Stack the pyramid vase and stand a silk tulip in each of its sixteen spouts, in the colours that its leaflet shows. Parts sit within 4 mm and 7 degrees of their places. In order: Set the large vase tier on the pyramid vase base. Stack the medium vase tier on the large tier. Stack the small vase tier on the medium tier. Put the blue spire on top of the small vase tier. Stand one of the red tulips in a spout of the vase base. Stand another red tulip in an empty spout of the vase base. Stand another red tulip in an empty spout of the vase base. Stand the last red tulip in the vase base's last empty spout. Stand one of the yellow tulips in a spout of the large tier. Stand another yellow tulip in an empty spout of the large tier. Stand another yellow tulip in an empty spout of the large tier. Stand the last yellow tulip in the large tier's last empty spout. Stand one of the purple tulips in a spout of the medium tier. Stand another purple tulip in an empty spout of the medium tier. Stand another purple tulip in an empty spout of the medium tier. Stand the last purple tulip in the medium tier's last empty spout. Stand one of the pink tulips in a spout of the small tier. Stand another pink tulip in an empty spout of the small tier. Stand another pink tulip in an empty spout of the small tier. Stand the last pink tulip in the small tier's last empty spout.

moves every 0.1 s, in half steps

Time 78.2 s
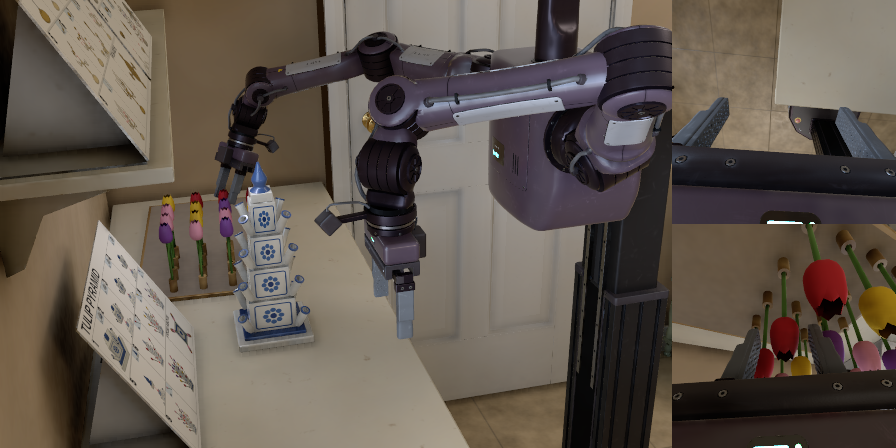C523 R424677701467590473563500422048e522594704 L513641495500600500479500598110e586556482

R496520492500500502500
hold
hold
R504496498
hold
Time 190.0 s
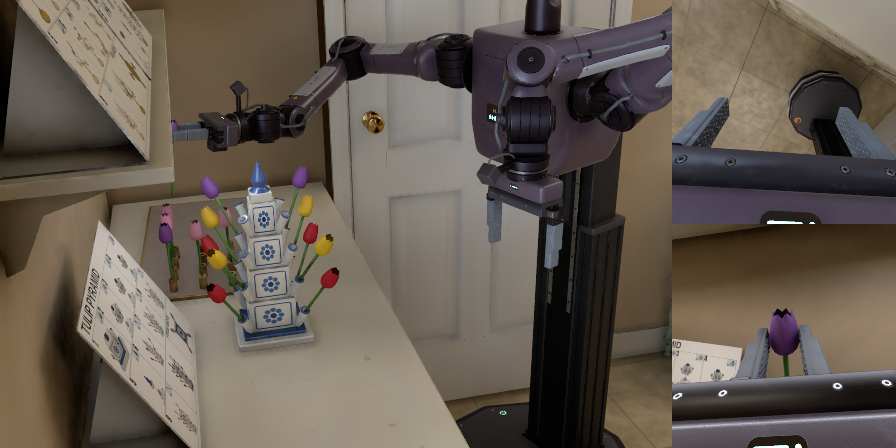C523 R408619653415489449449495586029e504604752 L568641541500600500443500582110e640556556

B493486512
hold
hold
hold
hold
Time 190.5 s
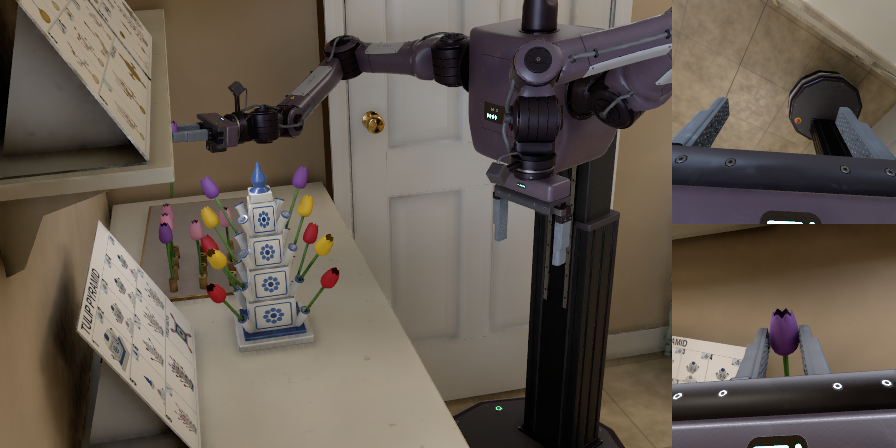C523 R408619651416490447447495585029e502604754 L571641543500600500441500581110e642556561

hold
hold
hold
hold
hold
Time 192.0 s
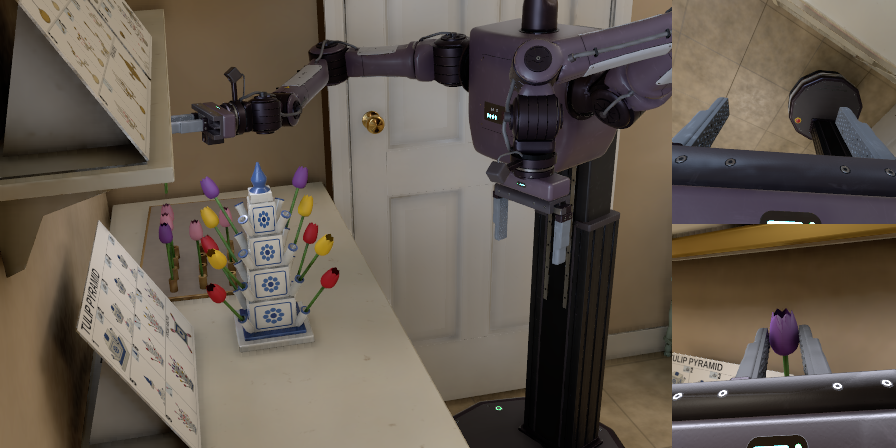C523 R412605619415492448448498586029e491603732 L571641543500600500441500581110e643556561

R541472393510516492500e478490387
R549482396516520492500
R559490402520524489500
R573500412524528487500
R584512423528530485500
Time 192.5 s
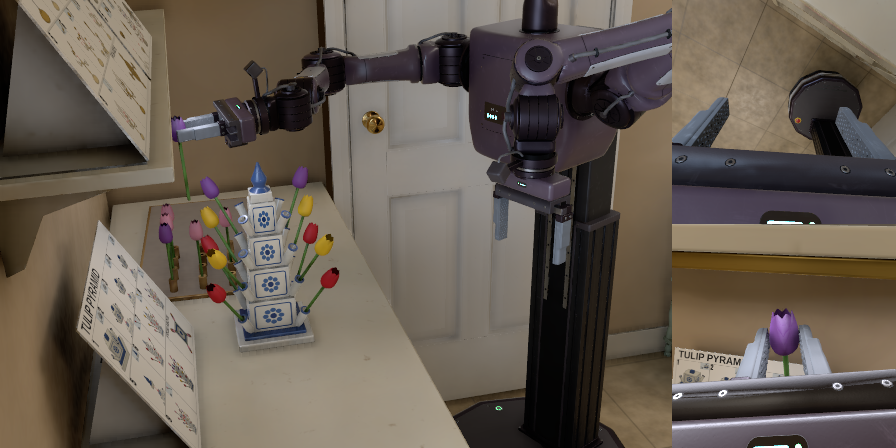C523 R427601590406507467466487593029e490602699 L571641543500600500441500581110e643556561

R592526439531534483500
R601538453535534483500
R607548467535532483500
R605554479533532483500
R596554485530526485500
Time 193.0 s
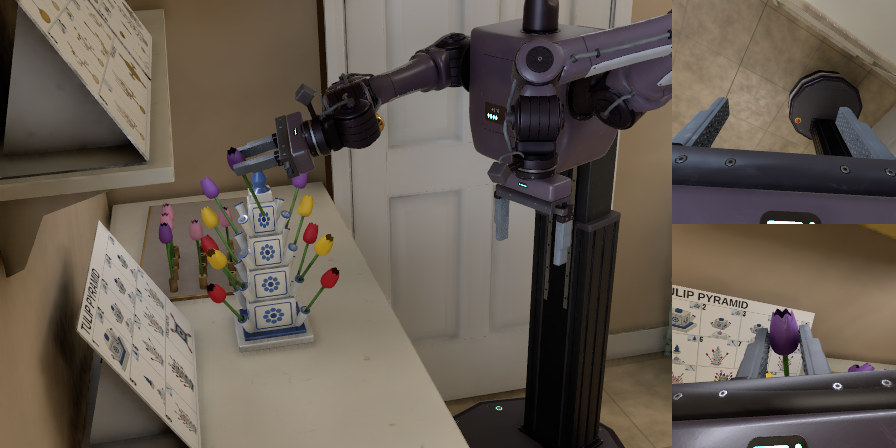C523 R454612577404528503491460591029e506609665 L571641543500600500441500581110e643556561

R584548487522516489500
R562538488512508498500
R542526487506502502500
R522516489
R510508494
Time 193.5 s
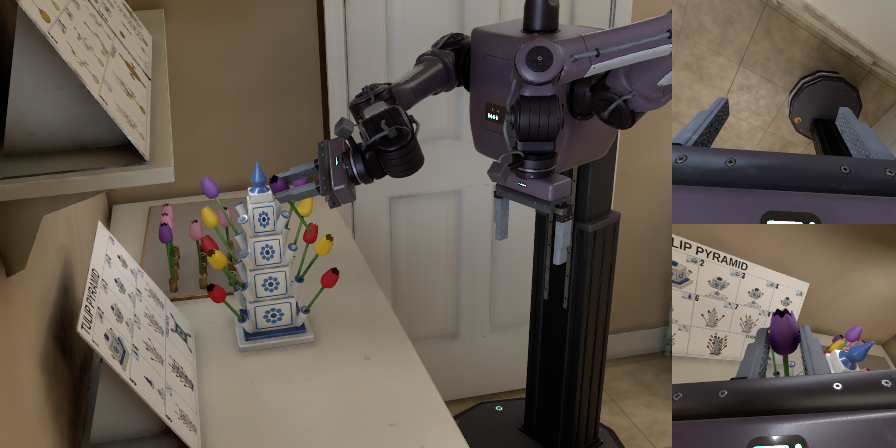C523 R470622572406530514496449586029e516612654 L571641543500600500441500581110e643556561

hold
hold
R500498504500500502500
hold
hold
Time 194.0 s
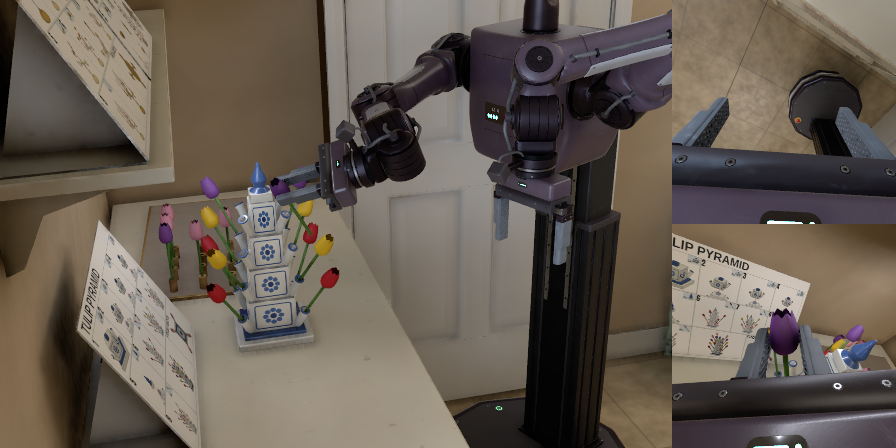C523 R470622571405530514497449586029e517612654 L571641543500600500441500581110e643556561

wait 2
R502498508
R500498508
hold
R500498506
hold
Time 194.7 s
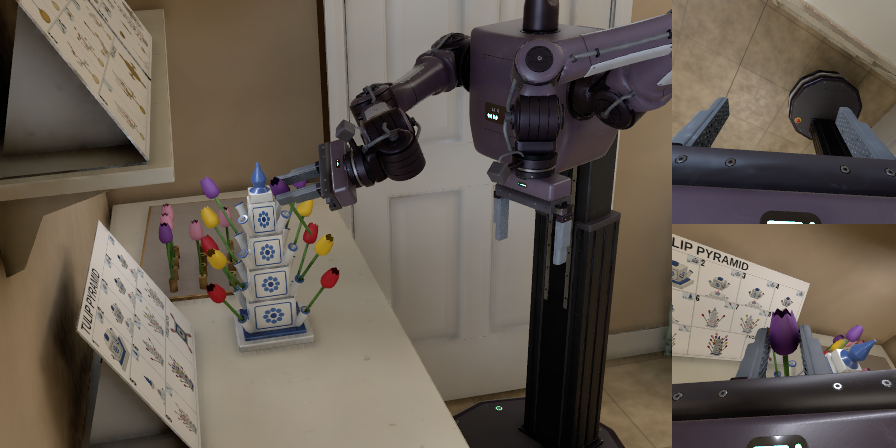C523 R470622572405530514496449586029e516612654 L571641543500600500441500581110e643556561

hold
R488502506
R470506511500498500500
R452512513
R438516516
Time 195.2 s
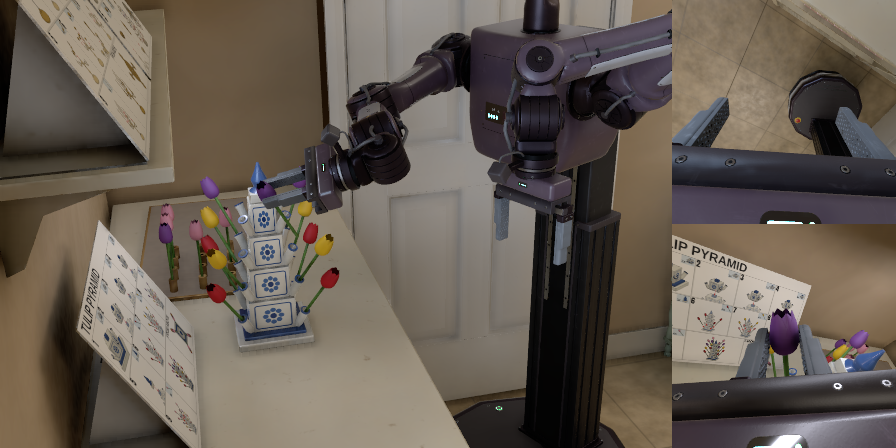C523 R462625573405530513496449586029e514612656 L571641543500600500441500581110e643556561

R435516518500500502500
R435516518
R436516516
R436514516
R440514516
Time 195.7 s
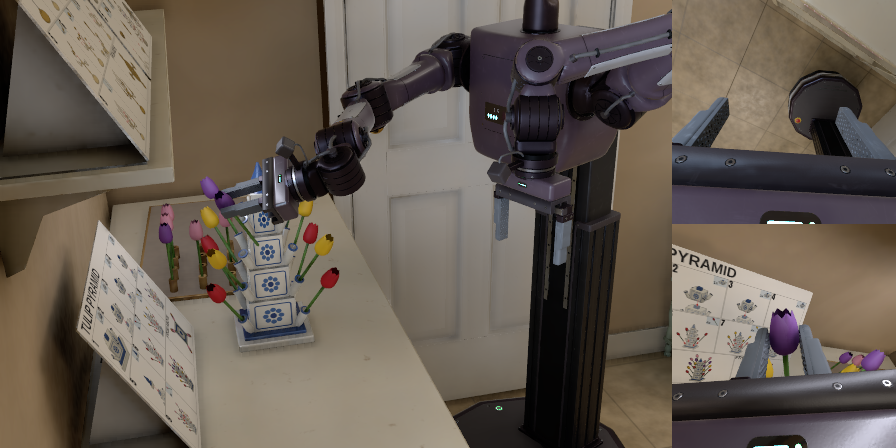C523 R443630577405529513497449586029e512610658 L571641543500600500441500581110e643556561

R448514516
R464508513
R482502509
hold
hold
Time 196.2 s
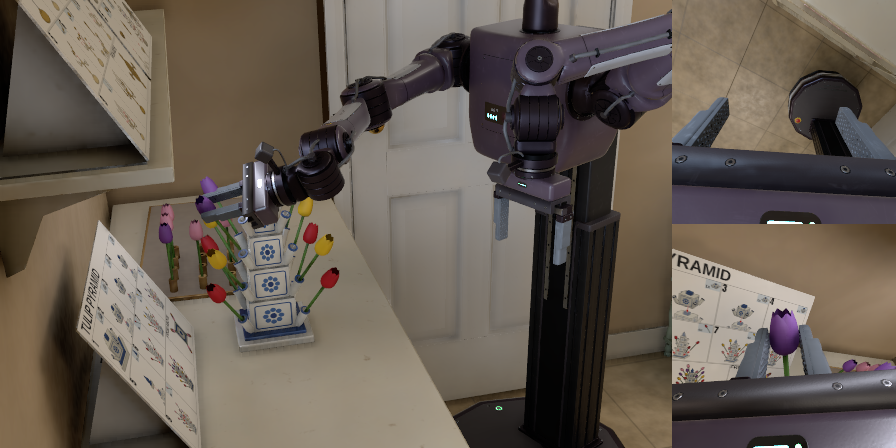C523 R436632578405529513496449586029e511609658 L571641543500600500441500581110e643556561

R502498506
hold
hold
hold
R506508510502500500500
R510520516502498500500
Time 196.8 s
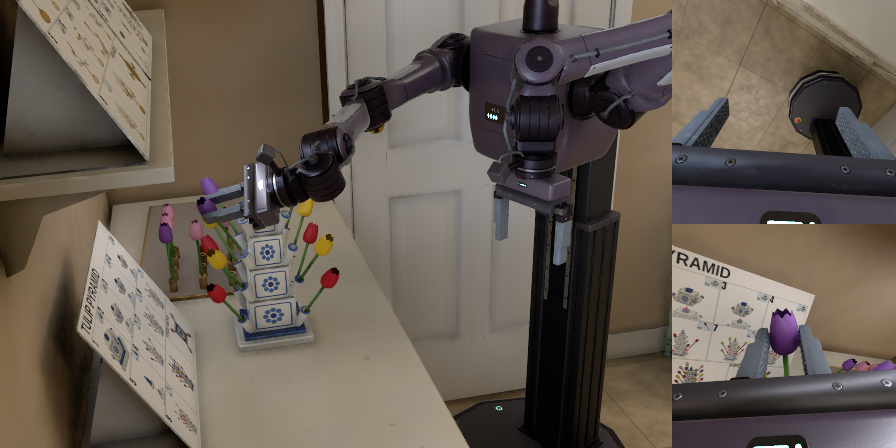C523 R437633579405529513496448585029e511610659 L571641543500600500441500581110e643556561

R511526522
R509528524
R511528522
R511528518
R508520514
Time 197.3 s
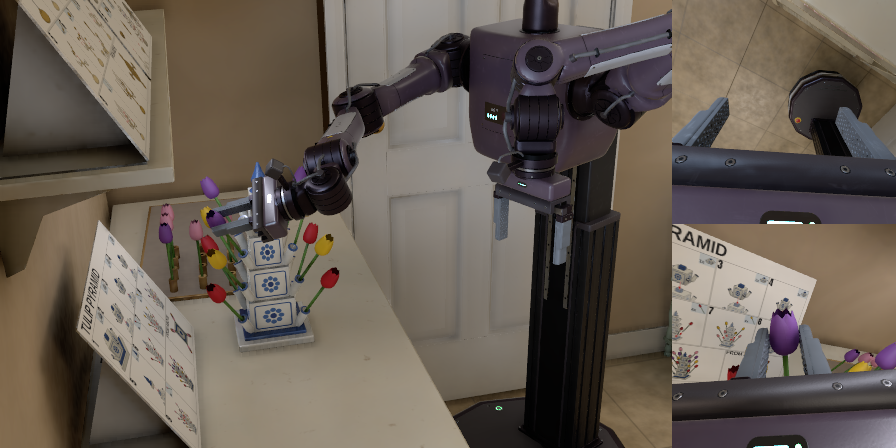C523 R439641583405529512495448585029e507615665 L571641543500600500441500581110e643556561

R506512512
R504506510
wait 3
R500498504500500500500
hold
hold
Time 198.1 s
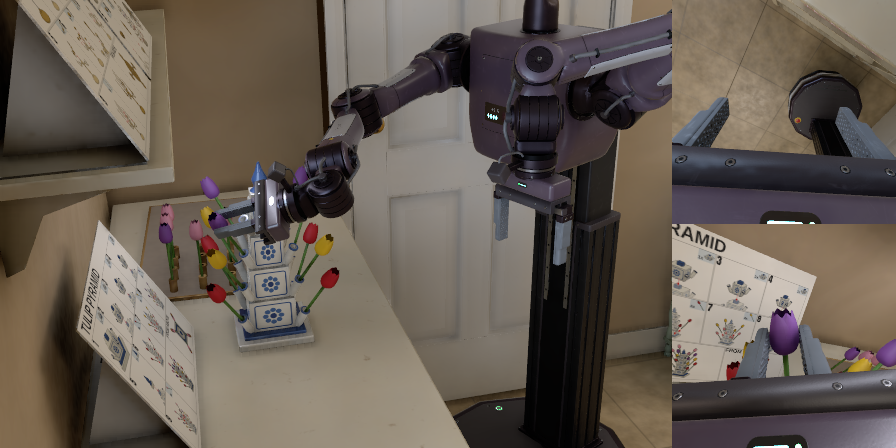C523 R440642584405528512496448585029e506616666 L571641543500600500441500581110e643556561

hold
R502498504500500500518
hold
hold
hold
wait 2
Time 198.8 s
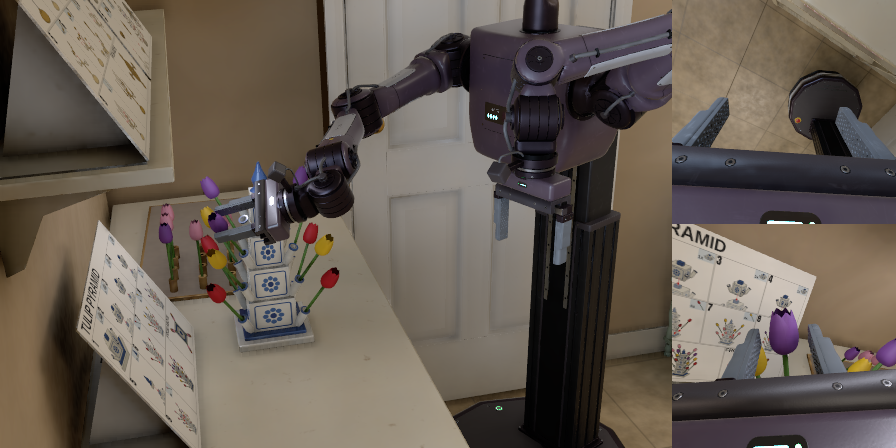C523 R440642584405528512496448585047e506616666 L571641543500600500441500581110e643556561

R506498504
R520496503
R534492503
R546486501
R548476499
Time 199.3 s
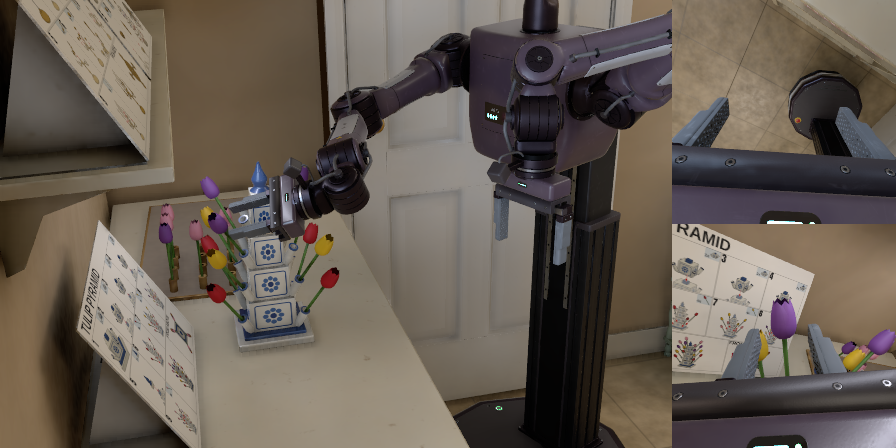C523 R448640583405528512495448585047e506617666 L571641543500600500441500581110e643556561

R534464503494502504500
R516444510488502508500
R499416518480500515500
R485394524471500519500
R471382531463500525500
